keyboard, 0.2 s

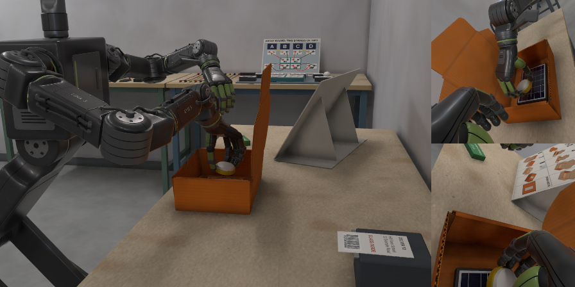R 9 369 1195, 0 100 0, 66 0 75, 45, tips 15 15 124, 21 72 125, 4 78 125, -13 72 122, -27 74 109. L -6 257 1388, 6 99 -16, -31 17 94, 46, tips 15 -16 124, 21 -77 125, 4 -77 125, -13 -77 121, -28 -80 110. Base. Camera 434, -1 25 97, 100 2 0

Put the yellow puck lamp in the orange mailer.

R> f21 x15 L> x1
